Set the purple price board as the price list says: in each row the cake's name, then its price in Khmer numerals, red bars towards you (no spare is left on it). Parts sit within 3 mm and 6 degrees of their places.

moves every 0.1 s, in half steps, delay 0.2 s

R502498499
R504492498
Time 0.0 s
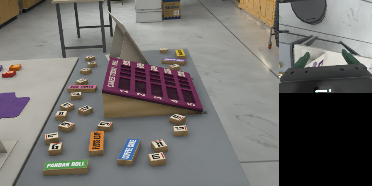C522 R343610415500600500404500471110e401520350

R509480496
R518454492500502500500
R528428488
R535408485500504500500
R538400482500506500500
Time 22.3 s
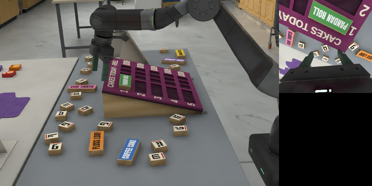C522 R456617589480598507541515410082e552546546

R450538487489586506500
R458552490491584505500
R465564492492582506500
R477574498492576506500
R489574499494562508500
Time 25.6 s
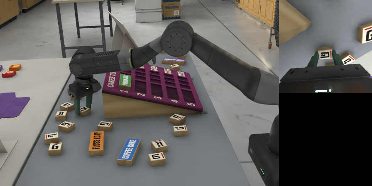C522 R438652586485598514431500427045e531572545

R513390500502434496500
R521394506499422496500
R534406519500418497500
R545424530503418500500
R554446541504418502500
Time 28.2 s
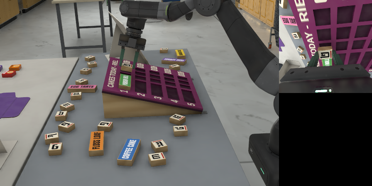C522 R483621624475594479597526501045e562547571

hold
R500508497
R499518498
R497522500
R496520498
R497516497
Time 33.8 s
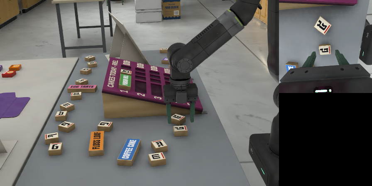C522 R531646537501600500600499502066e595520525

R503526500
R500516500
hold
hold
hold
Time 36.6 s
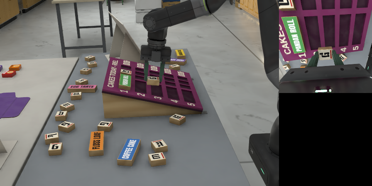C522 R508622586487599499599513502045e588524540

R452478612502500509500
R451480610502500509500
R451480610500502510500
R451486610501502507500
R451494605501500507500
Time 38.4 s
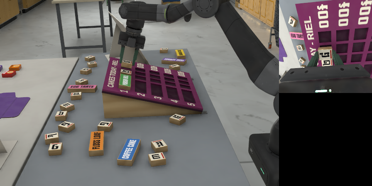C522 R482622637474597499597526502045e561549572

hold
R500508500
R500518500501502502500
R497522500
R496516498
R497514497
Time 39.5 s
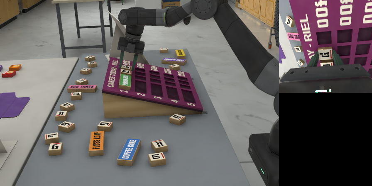C522 R481628637474597500597526501045e560550572

R502498499500500500511
hold
hold
hold
hold
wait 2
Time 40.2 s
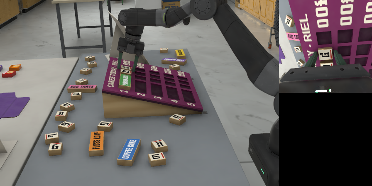C522 R481628637474597500597526501056e560551573

hold
R506482498
R513466494
R525456477499504498500
R536460452497510497500
R546474421497518497500
R554492396496524495510
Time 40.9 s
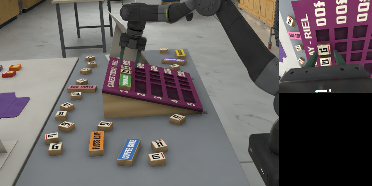C522 R484622635475597500597525499056e562547571

R555504385492528494500
R555512385491530492500
R555516387492534491500
R554514386494536492500
R551514383494538492500
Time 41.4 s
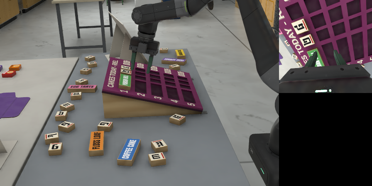C522 R498622607480598500595520474063e576531554

R547514381492538491500
R537514379492540491500
R528514376494540492500
R519516375494540492500
R512516376495540491500
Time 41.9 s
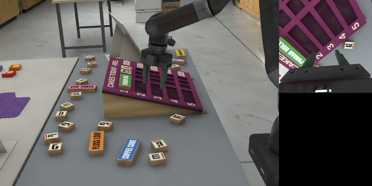C522 R510626576487599501580511441066e588523538

R505516377495538491500
R501516375495538491500
R498516375496536493500
R498516375496532493500
R498522378498530494500
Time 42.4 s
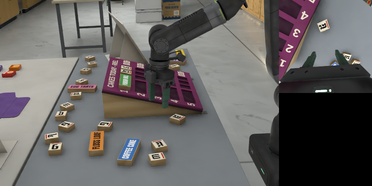C522 R513631543495600501554504416066e592521527

R497528383498526494500
R498536409497520497500
R497542440497512497500
R500538472497506500500
R500528490
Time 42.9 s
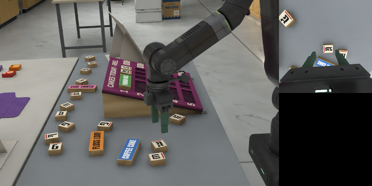C522 R512638514500600501534501406066e587523517

R502512499
hold
R501500502500500500500
hold
hold
hold
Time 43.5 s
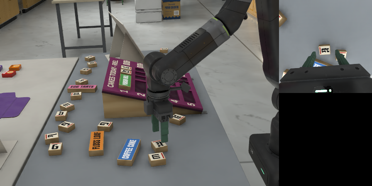C522 R512643512500600500532500405066e583525515

R501498502
R500498503
hold
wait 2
R500516503
R495532504499502498500
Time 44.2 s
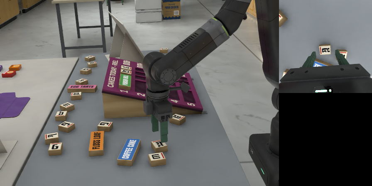C522 R512644512500600500532500405066e583525515

R495540504
R500536503
R503526500500500503500
R503514500
R503506500
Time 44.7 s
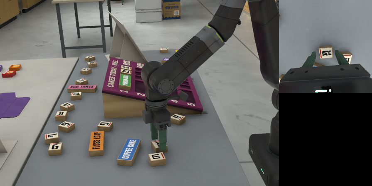C522 R511652513501600500531500405066e577528514

hold
hold
R500498500500500500468
hold
hold
hold
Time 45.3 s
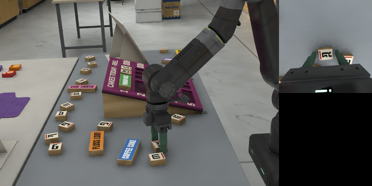C522 R511653512500600500531500405066e576529513

hold
hold
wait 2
R501480502
R501460504500504500500
R500430516500512503500
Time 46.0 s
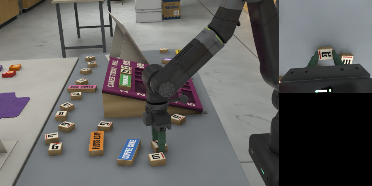C522 R511653512500600500531500405045e576529513

R497408531500520503500
R491406559500528503500
R485424585500534503500
R481450606498540504500
R480468617498544507500
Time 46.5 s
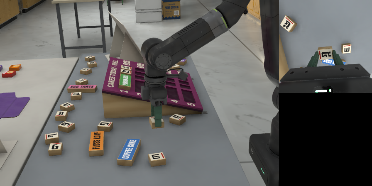C522 R509633522498600500514500401045e587523519

R480478623498546507500
R479482626499548506500
R479484626498550507500
R478484624496552508500
R478484624496554508500
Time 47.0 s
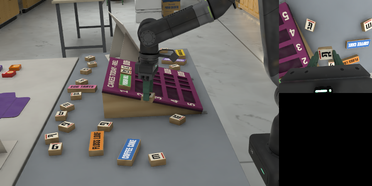C522 R503625554492600499473497404045e586523529

R479484623495554507500
R479484623495554507500
R479482623494554508500
R478482621494552508500
R478482621492552506500
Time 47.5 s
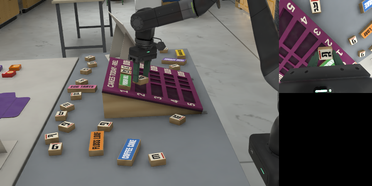C522 R497621587485599499430489429045e580527542

R478484621491550508500
R479484623491546508500
R479482623492542506500
R478482621492540506500
R478490621492536506500
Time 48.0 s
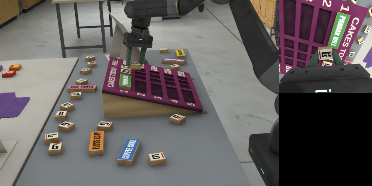C522 R490617620479598498407480469045e571536559

R479498616494532505500
R480514586495524504500
R481526552498514504500
R488528523500506503500
R494522505
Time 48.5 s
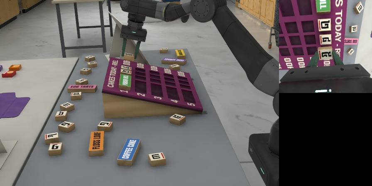C522 R484618649475597498403475497045e560554578

R497512497
hold
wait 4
R502496496
hold
hold
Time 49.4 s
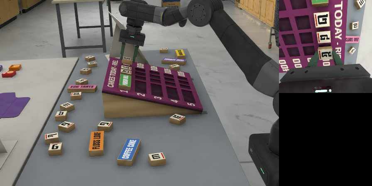C522 R482622650474597499403474499045e558558581

hold
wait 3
R503506497503502500500
R502514499
R500518500
R497518500
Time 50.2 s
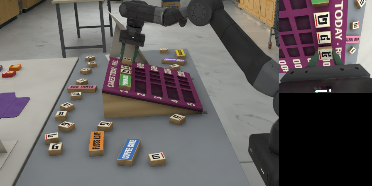C522 R482623650474597500403474499045e558557580

R497514500
R497510497
R500508497
R500504497
R502502499
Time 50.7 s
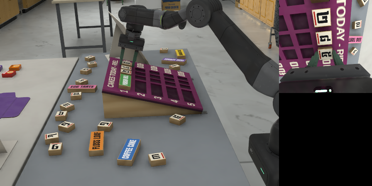C522 R481628650474597500403474499045e557559581

hold
hold
hold
R502496499500500500511
hold
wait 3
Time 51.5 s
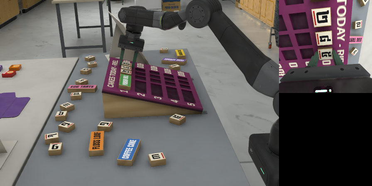C522 R481628650474597500403474499045e557559581

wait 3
R507480496
R512462493
R509450470500502500500
R500454440500502497500
R488464404499504496500
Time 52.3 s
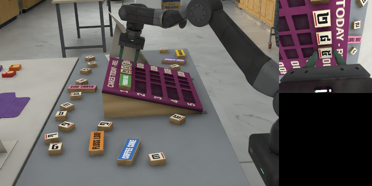C522 R482624650474597500403474499056e558557580

R479478380498506494510
R476488370498508491500
R476494370498508491500
R474496371498508491500
R474496368498510491500
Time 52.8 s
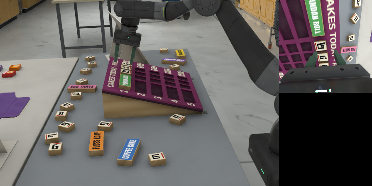C522 R479617625479598500402479504062e561545564

R474498368498510488500
R474496368498510488500
R474498371498508488500
R474498371498508491500
R474508371498510491500
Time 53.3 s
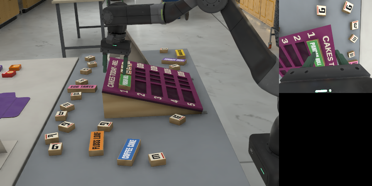C522 R472617590488599501402488513066e559540547

R476522377498508491500
R479552396499506493500
R485578422499506493500
R492592452499506496500
R497592477499504496500
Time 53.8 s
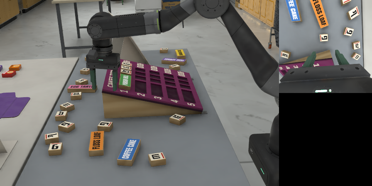C522 R465622558496600501402496521066e554542533

R501568492499502498500
R502542499
R503518500
hold
hold
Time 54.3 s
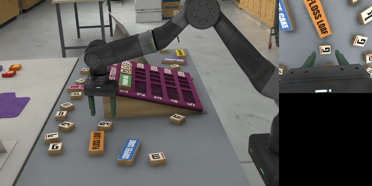C522 R463642551500600500403500524066e547549530

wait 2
R501498502
hold
R501498502
R501498502
hold
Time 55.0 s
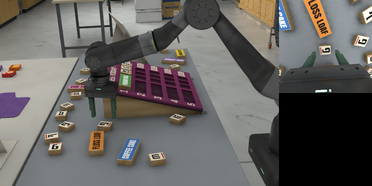C522 R464643551499600500403499524066e547549531

hold
R504516502500502500500
R505532503
R503540503
R501536502
R503528500
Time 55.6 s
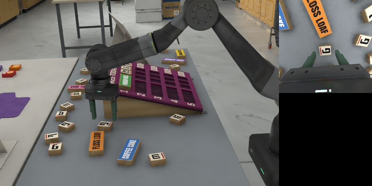C522 R464647552500600500403500525066e546550531

R503514500
R502504499
hold
R502500499500500500468
hold
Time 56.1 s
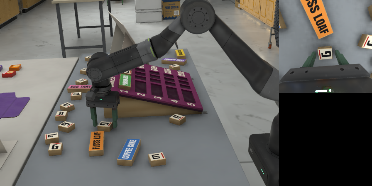C522 R464653552500600500403500525066e544552531

hold
hold
hold
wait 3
R502482499
R502460499
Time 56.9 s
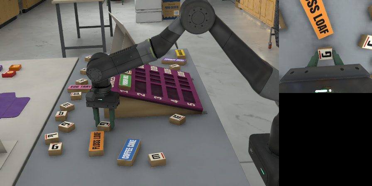C522 R464653552500600500403500525045e544552531

R502428499501498502500
R501404502501494504500
R506388511499494506500
R512386524499494506500
R527400548501492507500
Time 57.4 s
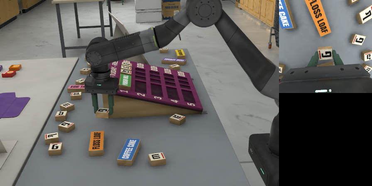C522 R464637552497600500402497522045e549547531

R538422572500490510500
R549452591500490510500
R554476600500490510500
R558492605502490509500
R558498608503490510500
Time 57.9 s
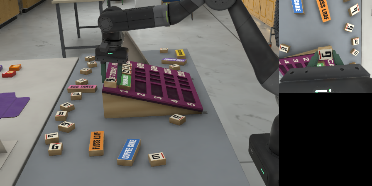C522 R473616570489599500402490514045e562537537

R558500608503492510500
R558498605502492509500
R558498605502492509500
R558502605502492509500
R556508606504492507500
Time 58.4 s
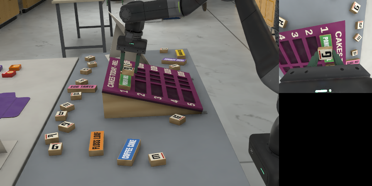C522 R487616599480598500402481505045e572532548

R551516600504494507500
R534526573501496504500
R516532541501498502500
R503530516
R500522503
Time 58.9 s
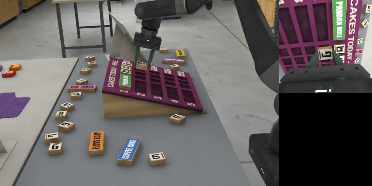C522 R499621623475597499403475500045e576534560

R499512498501500502500
hold
hold
hold
hold
hold
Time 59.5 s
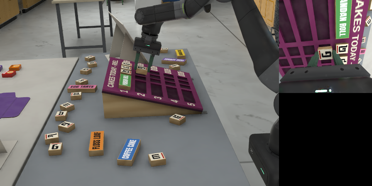C522 R498625625474597500403474499045e574535562

hold
R502498496
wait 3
R502508499
R500520500
R499524498
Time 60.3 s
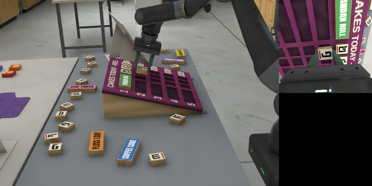C522 R498626624474597500403474499045e574535562

R499520498
R499514498
R497512500
R499508498
R500506497
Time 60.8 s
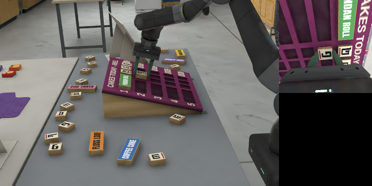C522 R498631625474597500403474499045e572537563

hold
hold
hold
R502496499498500501511
hold
R502498499500500500500
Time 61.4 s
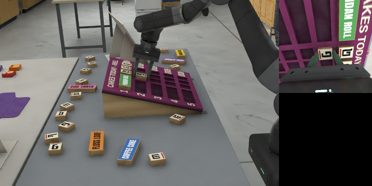C522 R497633624474597500403474499045e572537564

hold
hold
hold
R506482498
R513464503
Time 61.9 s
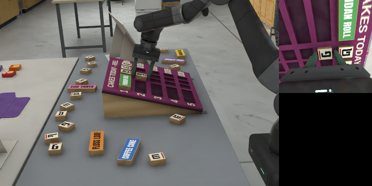C522 R497633625474597500403474499056e571538564

R526456522502498499500
R538462546503496497500
R548476577507492496500
R557494601509490495510
R560508611509488492500
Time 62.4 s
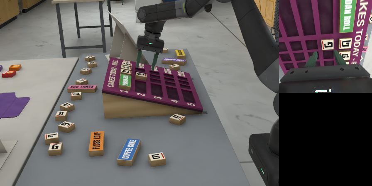C522 R503624632475597501403475497056e575536565

R560514614511486491500
R559516612514486491500
R559516612514486491500
R559514612512486490500
R559514612512486490500
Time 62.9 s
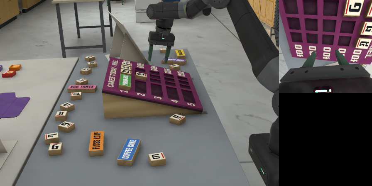C522 R518627662481598508403483483066e576543580

R559516612512486490500
R559516612512486490500
R557520614511488491500
R553526609509488492500
R541536588508492494500
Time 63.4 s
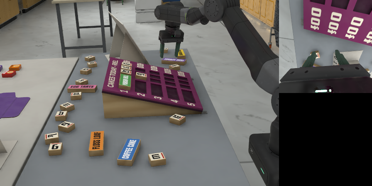C522 R533632693489598515405494469066e576558598

R527540561506494495500
R513534531
R505526512
R500512503
hold
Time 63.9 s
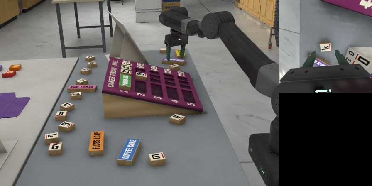C522 R541641711492598519407500463066e576578612

hold
hold
R499516498500498500500
R497534500500496500500
R497542500
R500536497
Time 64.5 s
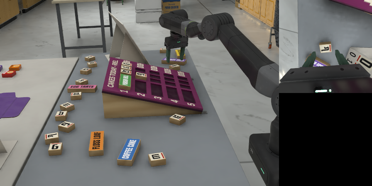C522 R540645712492598519407500462066e576580613

R502526496
R503514497
R502504499
R502500499
hold
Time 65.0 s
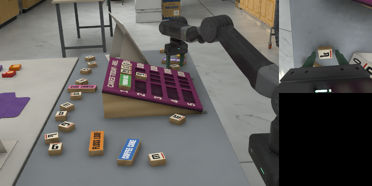C522 R540653712492598519408500461066e575582613

R502498499500500500468
hold
hold
hold
hold
hold
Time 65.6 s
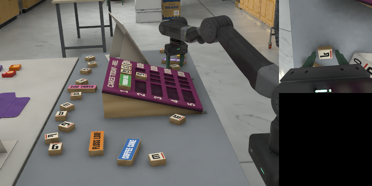C522 R540653712492598519408500461060e575583614

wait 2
R502480493500498500500
R503462482500490500500
R499446452499468496500
R493440423498444494500
R489442405496424493500
